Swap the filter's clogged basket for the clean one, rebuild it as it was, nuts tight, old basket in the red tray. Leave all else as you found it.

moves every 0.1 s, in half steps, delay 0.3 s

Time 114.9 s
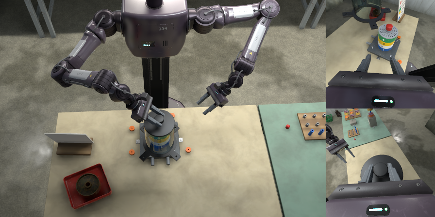C557 R502801437574565482476500403039e396787487 L550849479430564468458500591055e625770565

R506540581
R505556556500498500500
R501558532
R500550514e493530519
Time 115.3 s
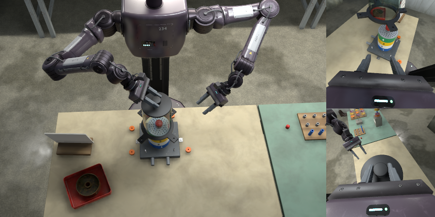C557 R501799458575564483478500403039e387787494 L550849479430564468458500591055e625770565

R496528505e499522510
hold
hold
hold
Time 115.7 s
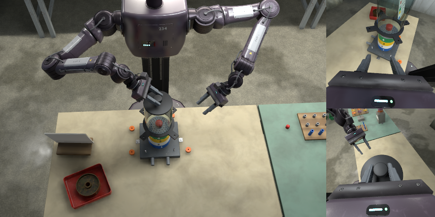C557 R502813466575564483478500402039e384794500 L550849479430564468458500591055e625770565

hold
hold
hold
R499496503499500498500
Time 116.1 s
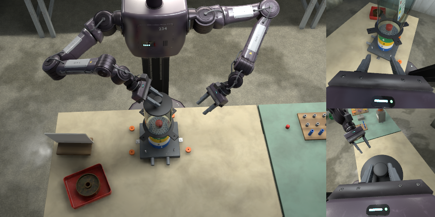C557 R502813466574565483478500402039e385794500 L550849479430564468458500591055e625770565

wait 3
R496512505 L492522503
R496534505 L487546501
R498562504 L481566500
R498580501 L477578501
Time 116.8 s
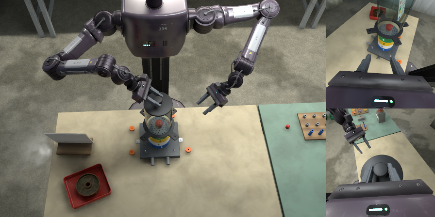C557 R502813466575564483478500402039e385794500 L550849479430564468458500591055e625770565

R497590502502498499500 L475582502
R495588503 L478578502
R496574505 L483562503
R497554507 L488544503
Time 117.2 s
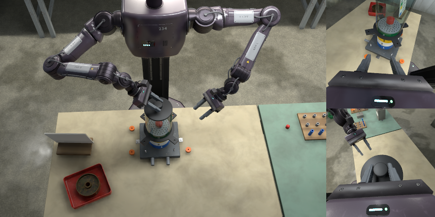C557 R502826466575564483478499402039e383799504 L547863479430564468459500591055e626774555

R497526507 L494520502
R498506504 L497504502
hold
hold
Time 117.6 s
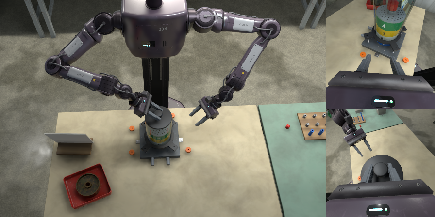C557 R502843466575564484479500402039e382805510 L543877479430564468458500591055e626780545

hold
L499498503
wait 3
R499498503 L499498503
R501502502
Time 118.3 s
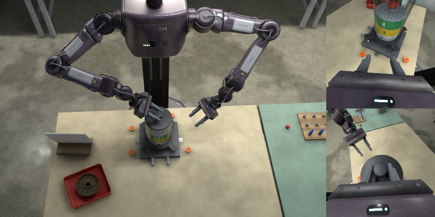C557 R502844466575564484479500402039e382805510 L543878479430564468458500591055e626780545

R499514503
R498524504
R498530504
R498530504
R497518502
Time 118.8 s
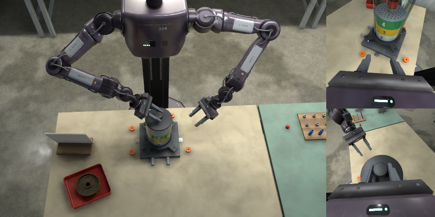C557 R502847466575564484479500402039e383806510 L543878479430564468458500591055e626780545

R497504502
hold
hold
R498504504501502502521
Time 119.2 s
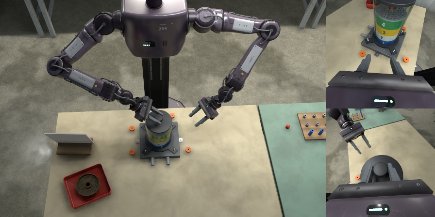C557 R502852466576564484479500402039e383808512 L543877479430564468458500591055e626780545

hold
hold
hold
hold
hold
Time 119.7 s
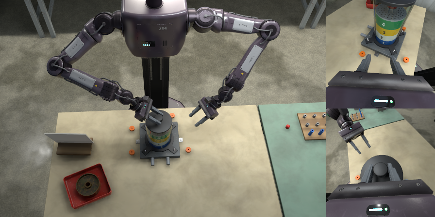C557 R502852466575564484479500402040e383808511 L543878479430564468458500591055e626780545

R489488505 L500506493499500498497e498500482
R474466507 L500518474499502498500
R452460514500502500493 L499532453500504500500
R432476524500506500500 L500546441500504500497
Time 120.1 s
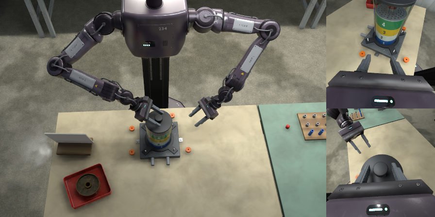C557 R502852466575564484478500402060e383808512 L543878479430564468458500591055e626780545

R426506533500510500485 L501552431500506500494
R429540538500514500500 L501552431500506500500
R435566536499516498491 L502546440499504498500
R442578532499514498500 L502534454499502498500
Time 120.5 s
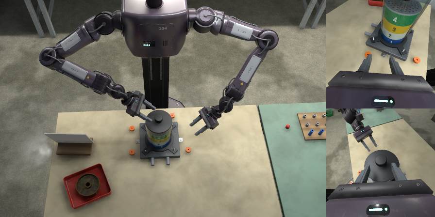C557 R490847469574564481475500403059e375800518 L543886467429564470461500592046e623785534

R447584531500514500500 L502520473
R448586530500514500500 L501506490
R450584529500514500500
R450584529498512501500 L501498502
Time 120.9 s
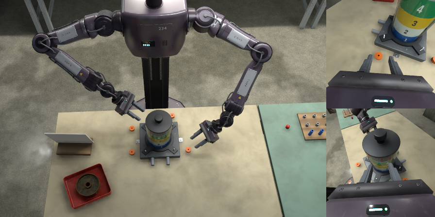C557 R477861476572564473465500406044e367791533 L544895455429564472464500593046e617792521

R450584529498512501500 L501500502500502500500
R450584529500514500500
R455574526500512500500
R465558520500508500500
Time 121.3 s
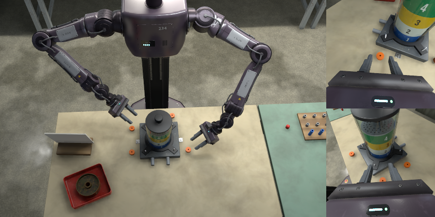C557 R465880483569564466456500410044e366789538 L544896454429564472464500593046e616793520

R480536513500506500500
R493514507
hold
hold
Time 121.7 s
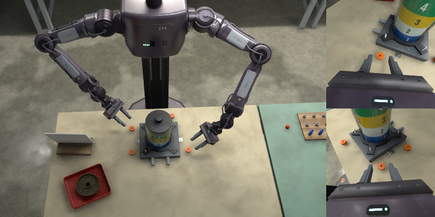C557 R456895487566564461449500414044e367794540 L544896454428564473465500594046e616793520

hold
L499498503
R502498499
hold
R501498502
hold
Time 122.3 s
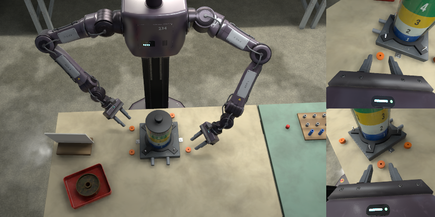C557 R456896487566564460448500414044e367794541 L544896454428564473465500594046e616793520

hold
R510514496 L490514499
R520528490 L480528494
R525534487 L473534491
R522534486 L473534491
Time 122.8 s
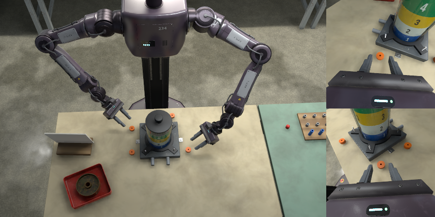C557 R456896487566564460448500414044e367794541 L544896454428564473465500594046e616793520

R521532489 L474532493
R519528493 L480526494
R512516497 L489514498
hold
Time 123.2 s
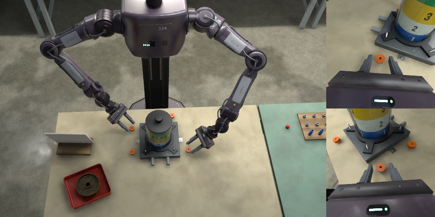C557 R462904484566564460448500414044e371803539 L538904452428564473465500594046e611799516

hold
hold
hold
hold
L500500500
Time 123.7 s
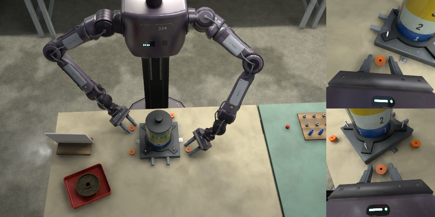C557 R464907483566564460448500414044e373808539 L536907451428564473465500594046e609802514

hold
L501500502
L501498502
hold
R498500501500500500460 L499498503500500500460
R498500501500500500460 L501498502500500500460
R501498502500500500460 L501498502500500500460
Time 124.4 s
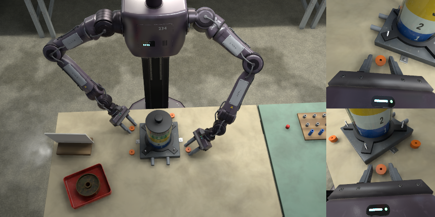C557 R464907483566564460448500414044e373808539 L536907451428564473465500594046e608802513

R501498502
R501498502500500500460 L498500501500500500460
R498500501500500500472 L498500501500500500473
R498496501 L499496503
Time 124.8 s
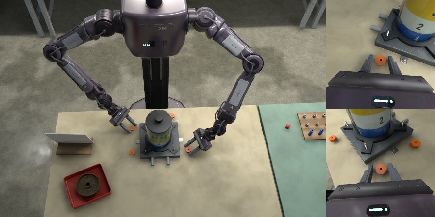C557 R464907483566564460448500414034e373808539 L536907451428564473465500594034e609802514

R501474502 L499474503
R508450502500502500500 L493448500500498500500
R526434500500508500500 L472432497500496500500e517464501
R548428501500514500500 L448430493500494500500
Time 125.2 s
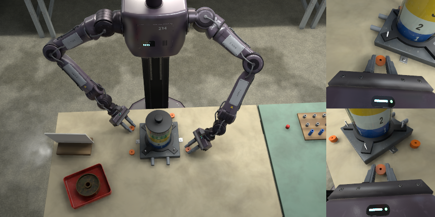C557 R463906483566564460448500414027e373808539 L536906451428565473465500594027e609802513

R568438499500518500500 L430440490500494500500
R575458500500520500500e525544494 L422460488500492500500
R558496499500516500500e529552493 L440496491
R531526500498508501500 L467528497498496501500
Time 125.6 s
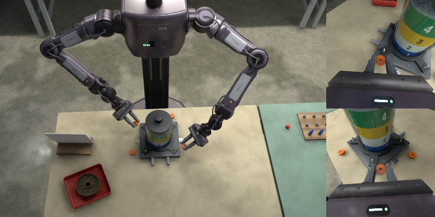C557 R473891483562564455440500420027e372805539 L526891449430565470461500592027e612795513

R513526501 L488526500498498501500
R505508504499502498500
hold
R499498503500500500500
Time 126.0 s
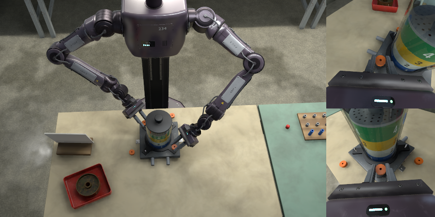C557 R482893482558564450435500424027e376813538 L517893448431564468458500591027e608798510

hold
hold
R498500501
R498502501
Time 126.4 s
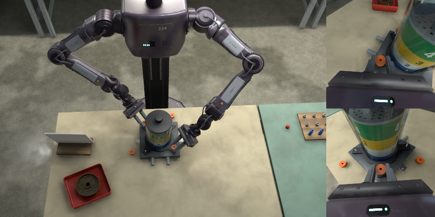C557 R482893483558564450434500425027e377814539 L517893448431564468458500591027e608799510

R499508503 L501504502
R501512502 L501510502
R501514502 L499514503
R501514502 L499514503
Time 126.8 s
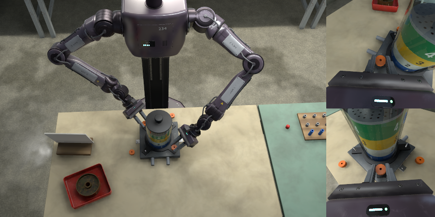C557 R482894482558564449434500425027e377814539 L517893448431564468458500591027e608799510

R499514503 L499514503
R499512503 L499512503
hold
hold
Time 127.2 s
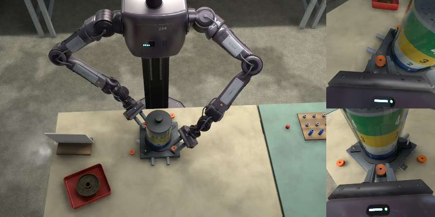C557 R482897482558564450434500425027e378815539 L517897448431564468458500591027e606800509

hold
R501500502500500500510 L500500500500500500510
R501500502500500500505 L500500500500500500505
hold
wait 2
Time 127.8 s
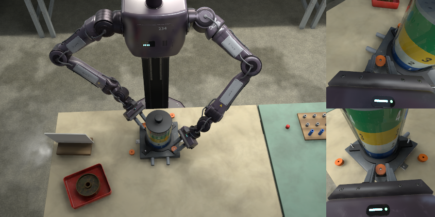C557 R482898482558564449434500425027e378816539 L517898448431564468458500591027e606801509

L499498503
hold
hold
R505500492 L489500502
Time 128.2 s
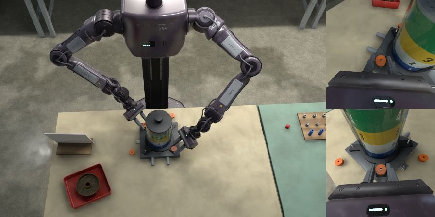C557 R482898482558564450434500425032e379816539 L517898448431564468458500591032e606801509

R515502472 L469504500
R522504474 L471504492
R522502498 L488502484
R501500528 L520500490
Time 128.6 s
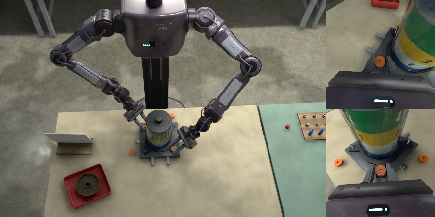C557 R483898481558564450434500425032e379817538 L516898448431564467458500591032e605802509

R465498553 L551496510
R449500551 L557496523
R462500519 L533496526
R496498479 L488498515
